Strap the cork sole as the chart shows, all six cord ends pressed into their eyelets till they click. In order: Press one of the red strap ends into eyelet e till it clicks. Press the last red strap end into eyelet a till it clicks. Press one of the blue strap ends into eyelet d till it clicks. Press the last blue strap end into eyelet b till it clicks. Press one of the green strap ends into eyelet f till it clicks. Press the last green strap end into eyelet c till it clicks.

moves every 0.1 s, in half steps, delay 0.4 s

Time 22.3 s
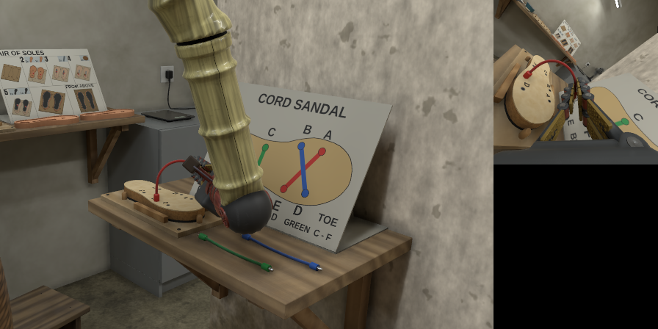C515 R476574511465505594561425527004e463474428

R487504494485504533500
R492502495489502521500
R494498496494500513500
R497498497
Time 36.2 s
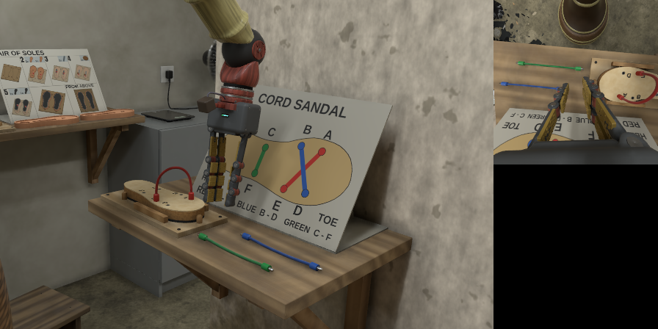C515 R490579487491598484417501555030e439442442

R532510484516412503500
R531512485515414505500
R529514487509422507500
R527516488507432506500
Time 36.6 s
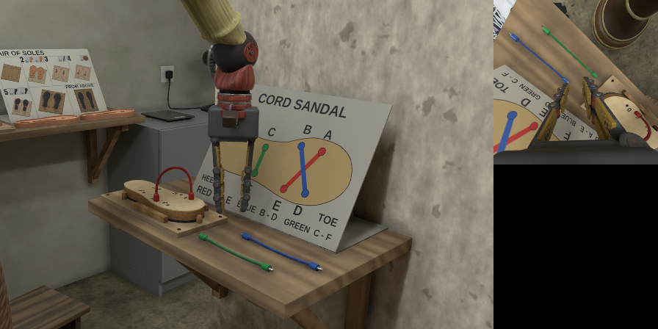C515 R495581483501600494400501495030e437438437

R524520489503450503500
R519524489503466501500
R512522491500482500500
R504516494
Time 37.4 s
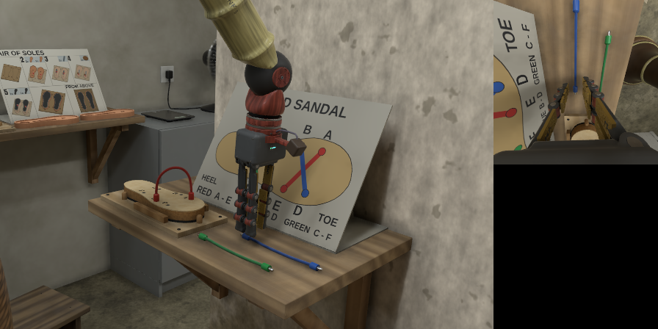C515 R505589479495600503433499426030e447444434

hold
R499500498502502499492
R499504496501504497500
R499506496501506497500
R499506498499506498500
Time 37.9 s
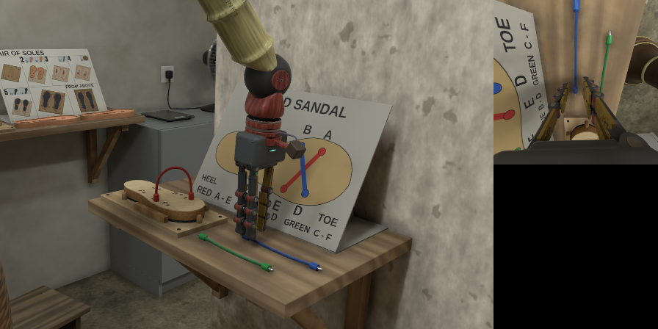C515 R505590479496600503433499426030e447445434

R499508498500504500500
R499508498500502500500
R499508498
R499508498
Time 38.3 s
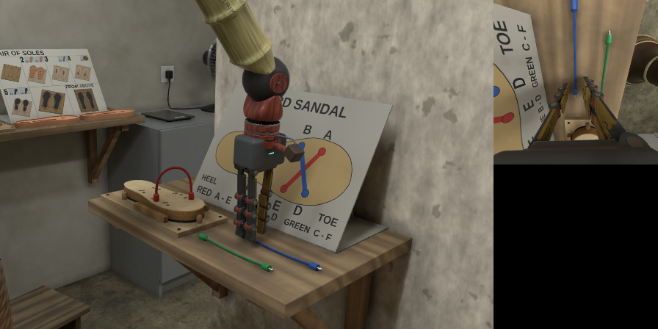C515 R505591479497600504431501428026e447445434

R497508499
R499504498
R499502498
R499502498
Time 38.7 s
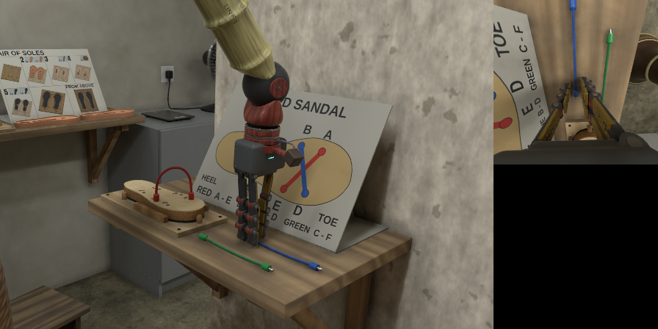C515 R505593479497600504429500429022e448446435

R499496498
hold
hold
hold
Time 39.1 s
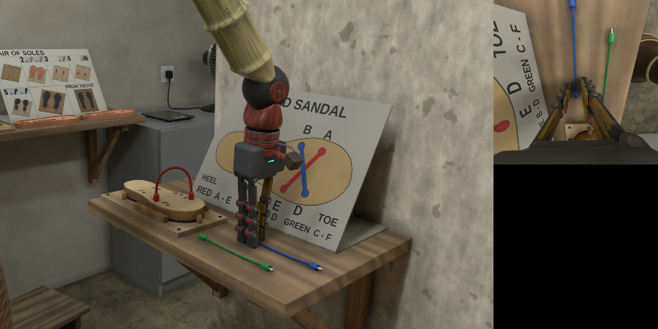C515 R505594479497600504429500429022e449447435

hold
hold
R497498499500500500478
hold
hold
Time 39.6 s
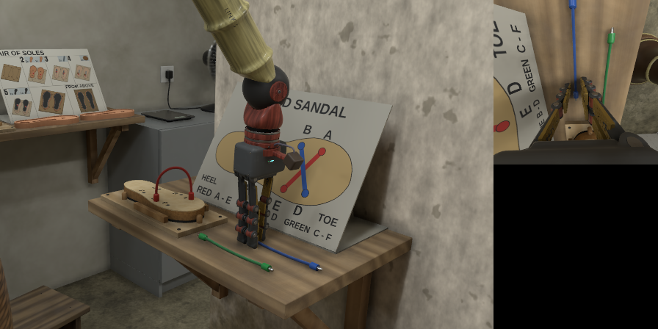C515 R505594479497600504429500429022e449447435

hold
R499498498
hold
hold
hold
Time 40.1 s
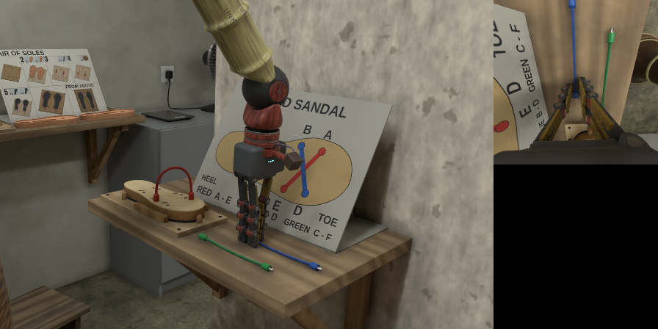C515 R505595479497600504429500429012e449447435

hold
hold
hold
R497490499
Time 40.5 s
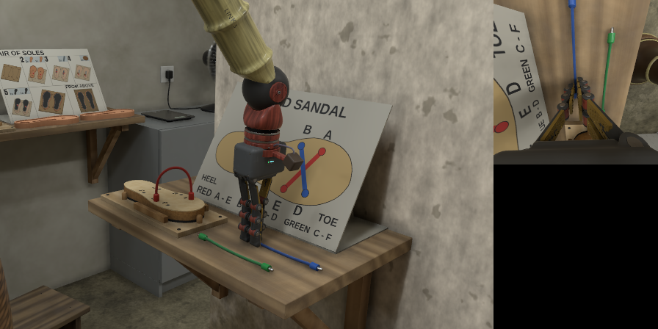C515 R505595479497600504429500429005e449447435

R496478500
R489460504500494500500
R478444510499484498500
R466438519492470490500
R458444524482458481500
R455456527476454470500
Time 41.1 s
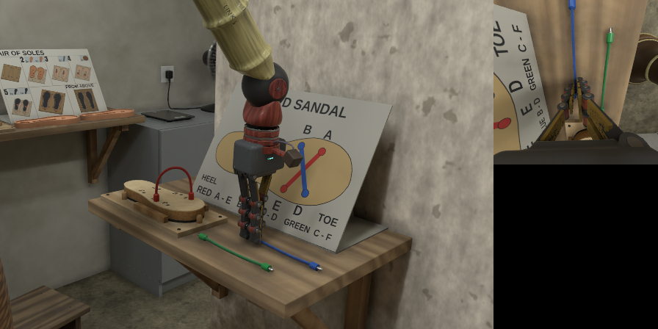C515 R505592479497600504430501429005e448446435

R459466528475454462500
R461474523479456459500
R465476519480458458500
R465480515484460457500
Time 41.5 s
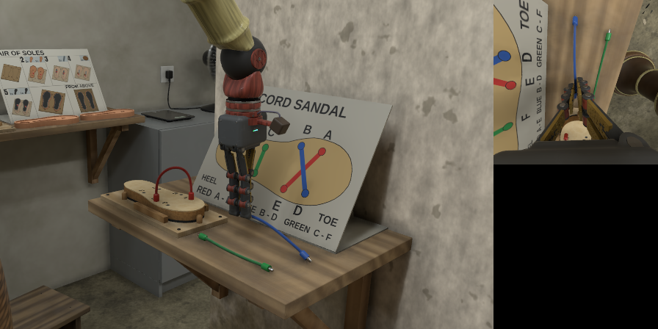C515 R499581483506600497447500415005e439439435

R465482515488460455500
R464486513490462455500
R464486513492462456500
R466488511495462457500
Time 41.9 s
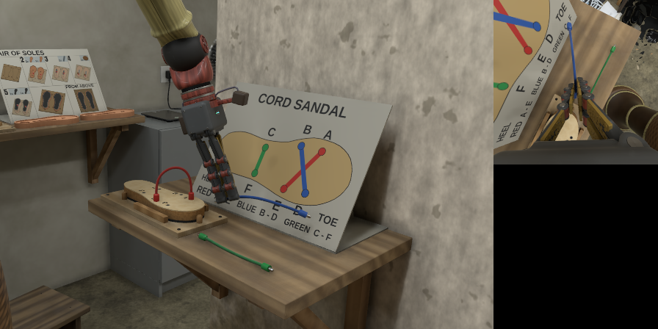C515 R491576488535593488475497403005e424434439

R467490510497462456500
R467490508501464457500
R467492508504464458500
R466492506506464459500
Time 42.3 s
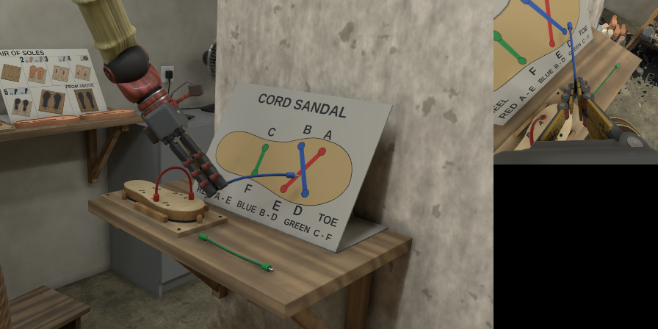C515 R484574491564577495500494400005e411435439

R466494506506464459500
R464494507509464461500
R464496507512464462500
R462496507514464463500
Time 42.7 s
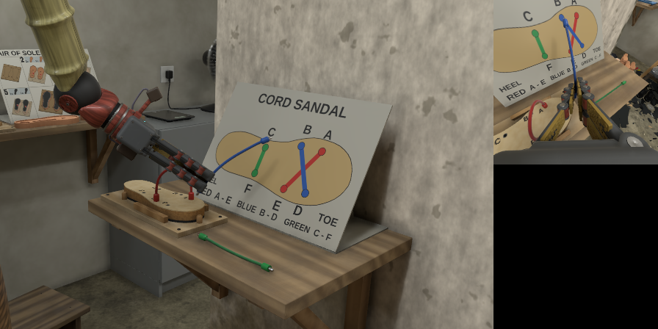C515 R478572494582555514523490403005e402441437

R460498508515466465500
R457500510516470469500
R455506510516474473500e506564538
R455514512512482481500e500558547
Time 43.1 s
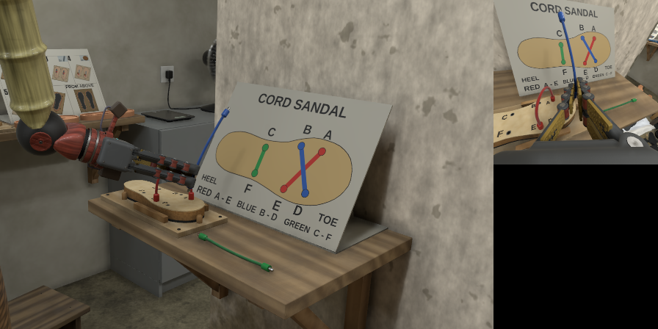C515 R471571496587531537543487411005e399450436

R462526512507490489500
R473528508e494540541
R487520500e500530536
R497512499e505516524
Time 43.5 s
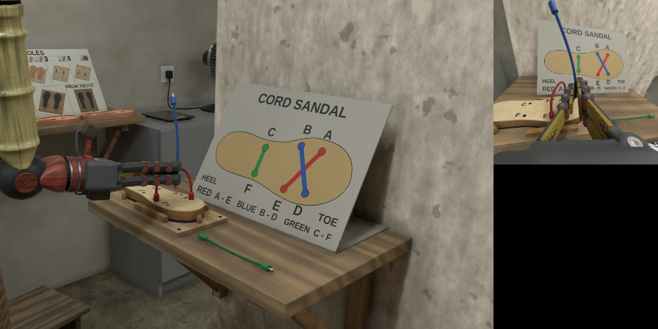C515 R462572498582509556557485419005e399461440

Re503510509
hold
hold
R500496496
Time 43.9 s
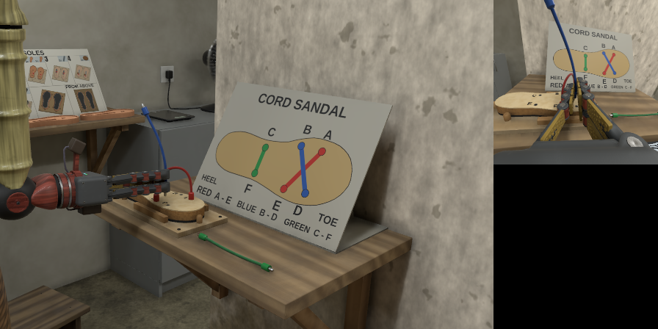C515 R457577500581505558558485420005e398469448

hold
hold
hold
hold
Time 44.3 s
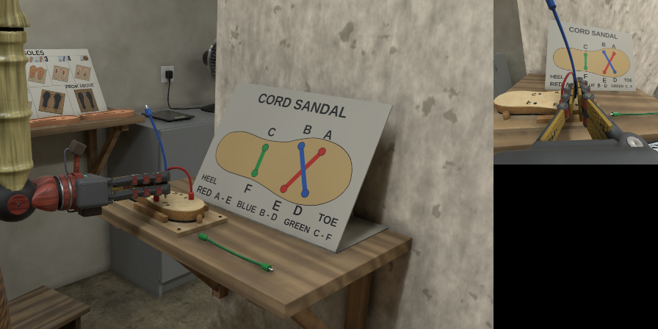C515 R457578500581505558559485420005e398470449

hold
hold
hold
hold
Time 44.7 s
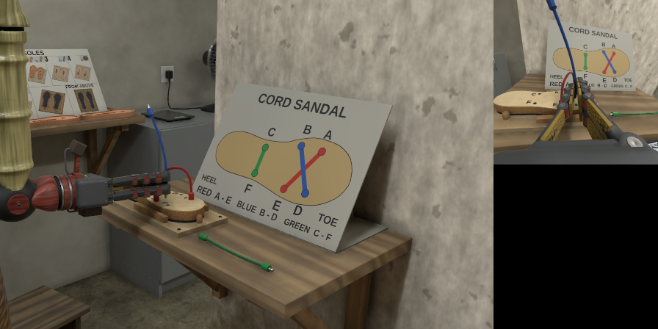C515 R457578500581506558558485420005e398470449

hold
hold
hold
hold
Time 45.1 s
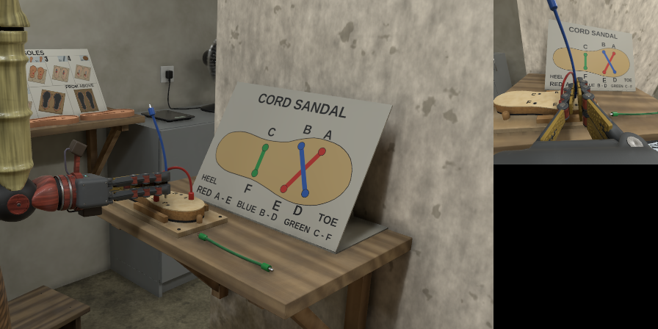C515 R457578500581506558558485420005e398470449

hold
R502498495
R506502493
R507504491
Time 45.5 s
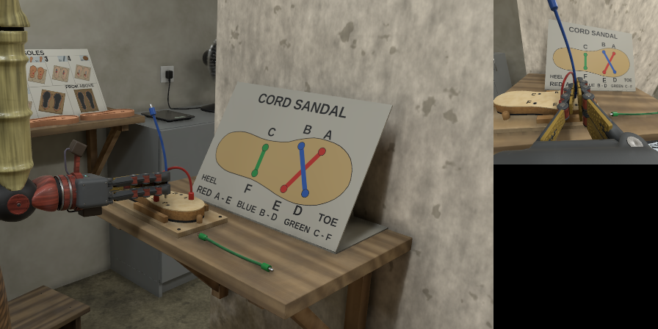C515 R457578500581506558558485420005e398470449

R505504492
R504504494
R502506495
R500506496
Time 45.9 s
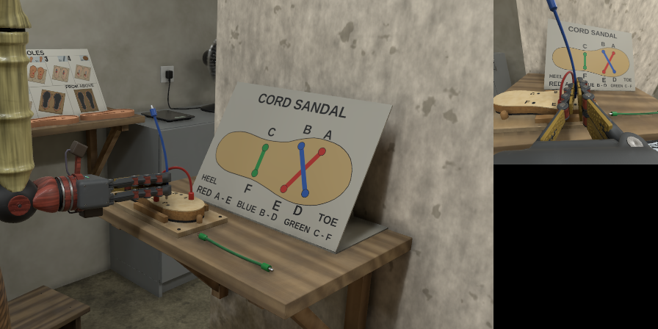C515 R458579500581506558558485420005e399470449

R500506496
R501506497
R500508496
R499510496
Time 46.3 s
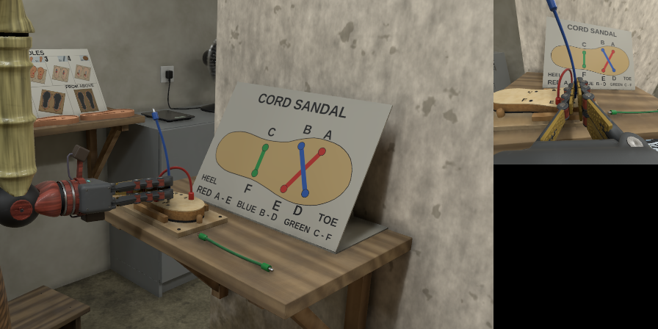C515 R459580499581506558558485420005e400472449

R498512494
R500514494
R500516494
R500520494
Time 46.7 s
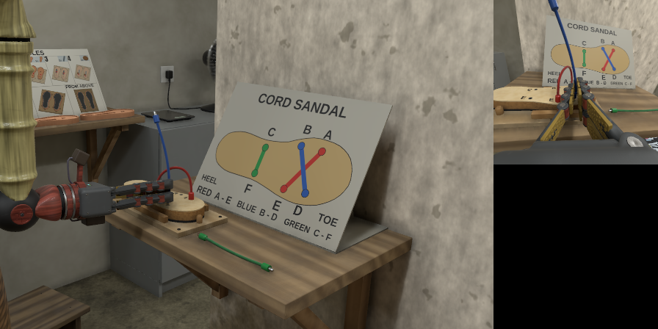C515 R459582499581505558558485420005e400474450

hold
hold
hold
hold
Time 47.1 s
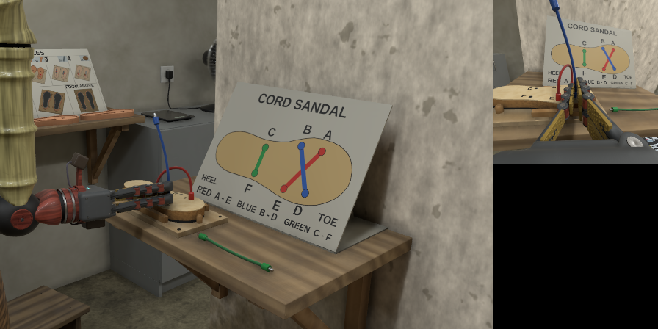C515 R459583499581504559558485420005e400476451

R500504496498500501500
R499498496500500500510
R497496499500500500508
R496496501
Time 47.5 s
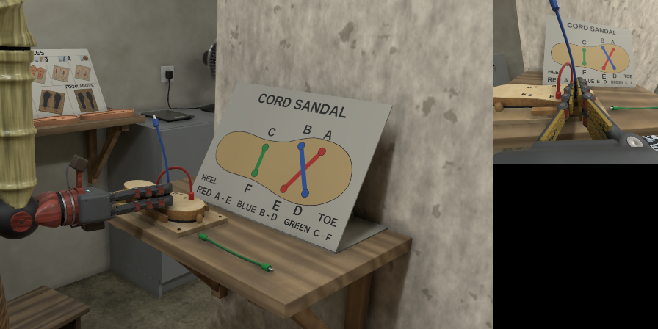C515 R459584499581503558558485420005e400477451

hold
R496494500
R491490493
R484484487
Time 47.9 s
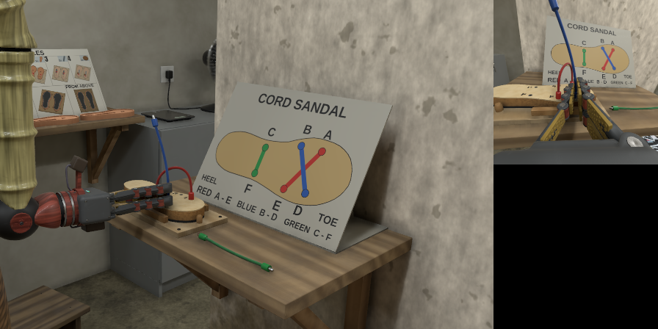C515 R459584499581503558558485420007e400477451

R477466479502504499500
R473444478503508497500
R475426484511520494500
R479422489521530492500
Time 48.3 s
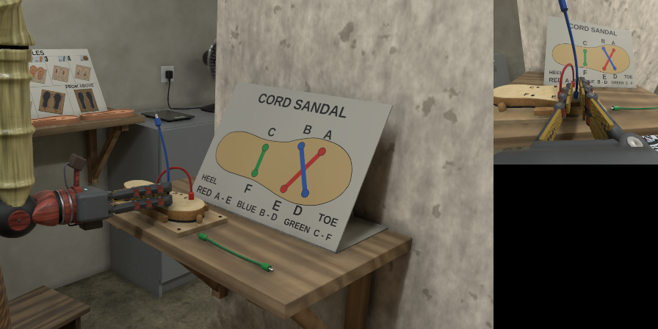C515 R457583499581503558558485420014e399476451

R482432492546534502500
R482446492569530513500
R485462493585522518500
R484472491592516519500e473520514
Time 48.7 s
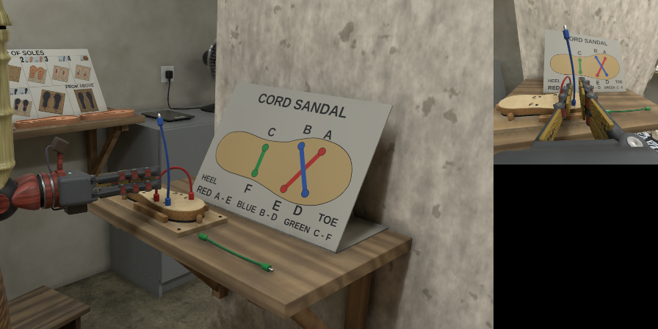C515 R452572495586499551551487415014e392469449

R484482491594510519500
R482486496594506517526
R482492498594504512500e483528519
R483494500593502510500
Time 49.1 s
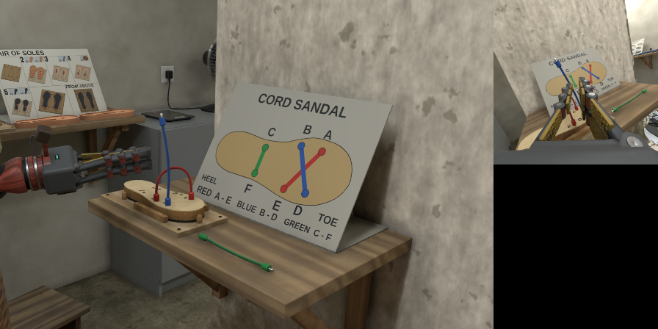C515 R449563494594487531534533412014e383469448

R482498502595498508500e488528526
R482498504594496506500
R483500506593496504500
R484496510594494502500e492530520
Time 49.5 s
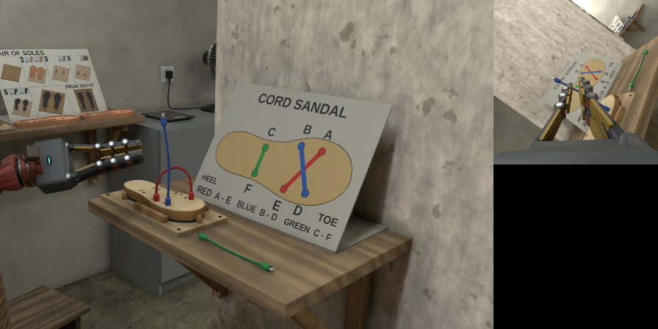C515 R445561494597481516525583450014e379473450

R485494512595492497500
R487494516594492495500e495524527
R492488518594490495500
R495482521593488492500
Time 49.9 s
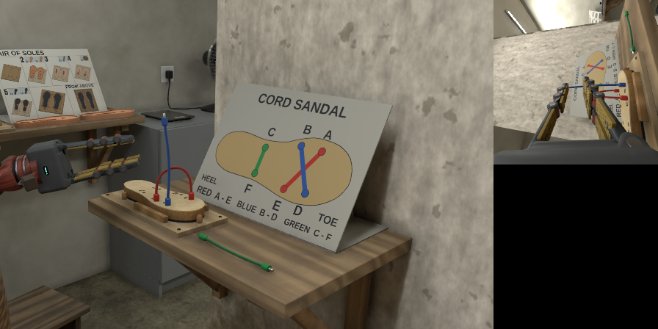C515 R441561496597477505522597512036e377478453

R505478519590488490500
R513476519588488489500e513514517
R525478516579488490500
R535482513567488490500
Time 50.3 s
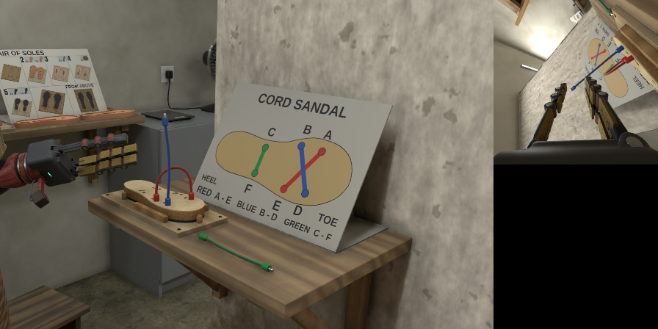C515 R439560500596474494523568570040e376483457

R543488501542490493500
R547488494522494496500
R538492493
R524494495
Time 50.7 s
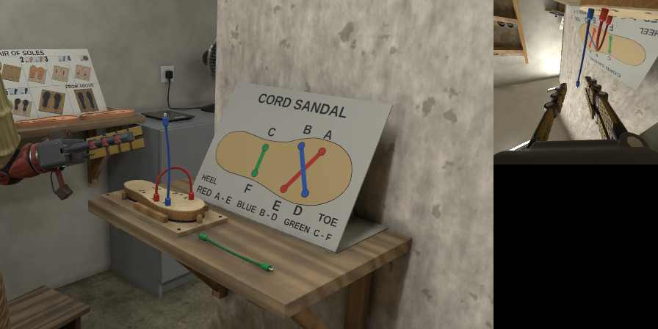C515 R443556504595472485520516597040e378485459

R509498497
hold
hold
hold
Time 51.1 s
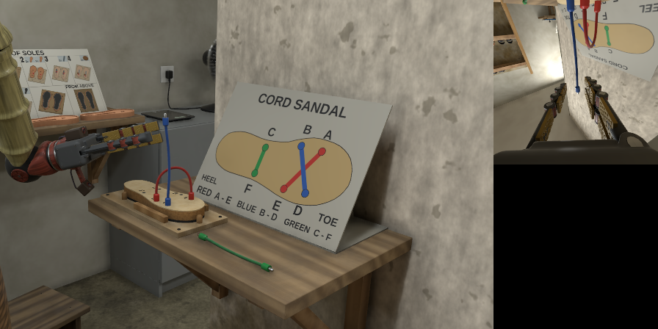C515 R451555504595471484517501599040e383486458

R501496497502500499500
R506494498
R514492497499500498500
R520488497497500497481
R520488497495500498500
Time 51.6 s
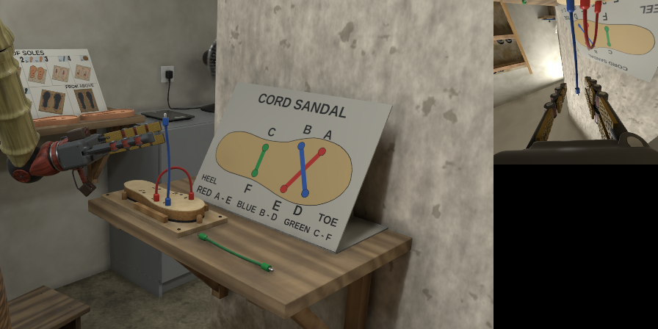C515 R452555504595471485516501599040e384486458

R518490498
R516492496497500499500
R511492496
R508494497
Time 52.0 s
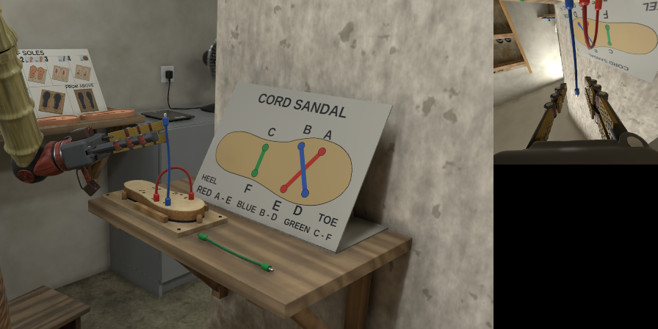C515 R454554504594470485516502599040e385486458

R503494497500500500479
hold
hold
hold
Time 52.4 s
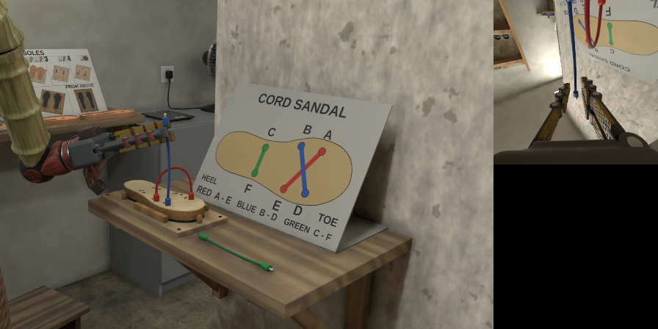C515 R457553503594469485517504599021e387485458

hold
hold
hold
hold
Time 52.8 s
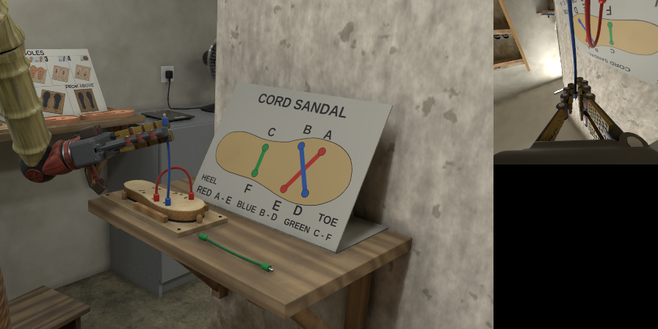C515 R458553503594469485517504599006e388485458

R500498500498500501500
R501498504492504503500
R504498511483510506500
R507500519473518512500
R510504526458524518500
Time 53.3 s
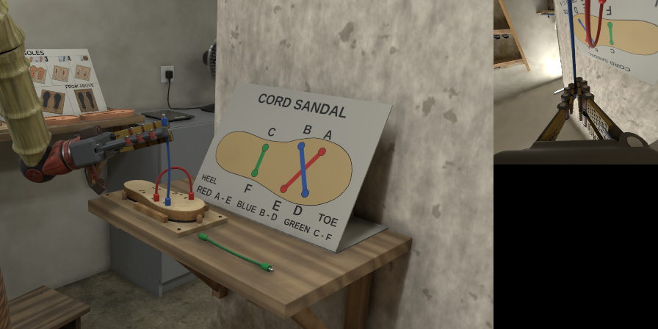C515 R458553503594469485517504599004e388485458

R512506534447530524500
R518510536441532530500
R520514537438532534500
R521518535435530537500
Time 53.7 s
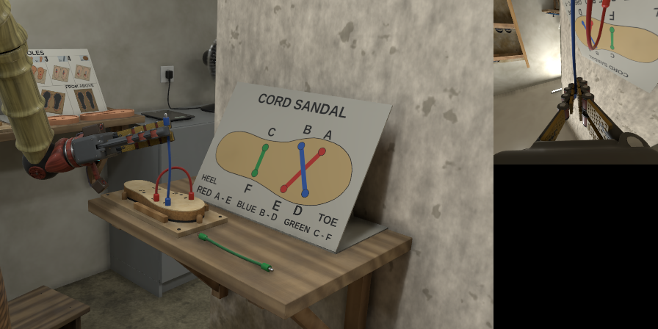C515 R458553506594471482523516596004e388485460

R522520530434526541500
R522524526435524543500
R521526522437522544500
R521530518438520546500
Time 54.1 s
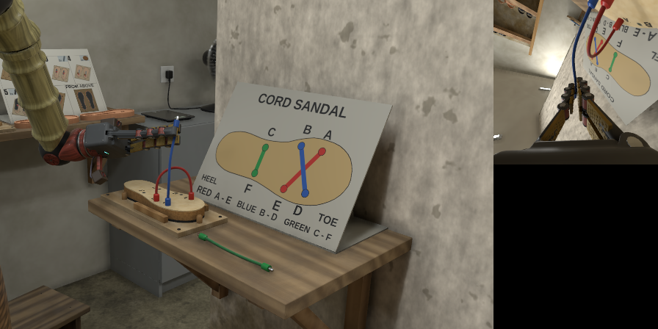C515 R462556514594480471535556575004e390486468

R521530516439518550500
R516532509438514552500
R513532506439512554500
R509532501442510556500
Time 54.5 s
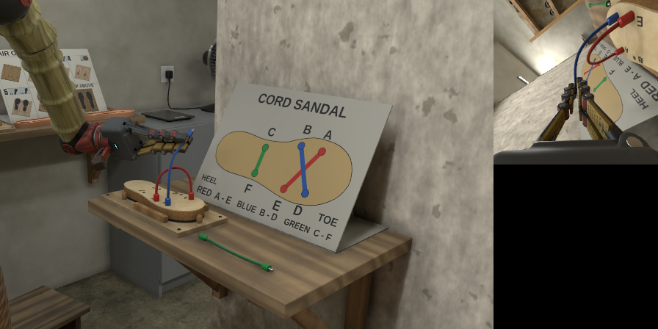C515 R466561520591492460523591535004e393489476

R508530497444508557500
R502526493445504559500
R497524491446500562500
R491520488449498564500
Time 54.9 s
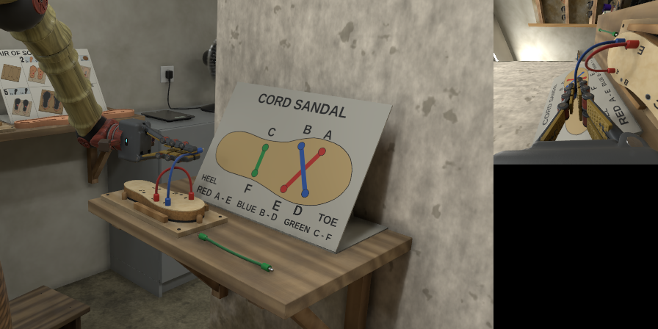C515 R470568523587505450490599493004e397491482

R486514486451496563500
R484510485456494559500
R482504485462494554500
R483500487470494545500
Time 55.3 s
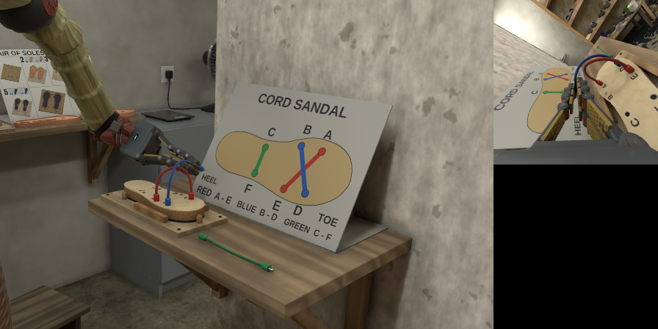C515 R470575523580519442452577458004e400491484

R483496489475494537500
R488496490482494528500
R491496493490496519500
R495496493495498510500
